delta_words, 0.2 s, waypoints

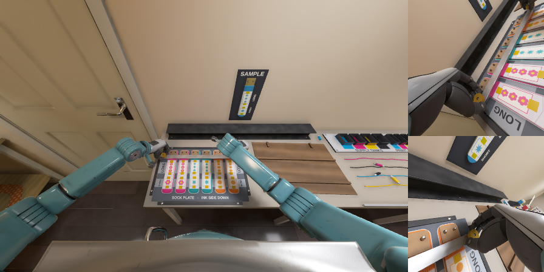R 174 594 374, 3 100 3, 82 -5 57, 18, tips 16 30 124, 24 61 125, 7 65 125. L -207 594 372, 1 100 4, -43 4 -90, 18, tips 16 -30 124, 24 -63 125, 6 -63 125. Base. Head 0 50. Camera 628, 0 77 64, 100 0 0

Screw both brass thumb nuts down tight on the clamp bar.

R up 1 cw 21 close 14t500501500i499499499m499499499 L left 1 cw 21 close 14t500498500i500500500m500500500 B500500500 E500500
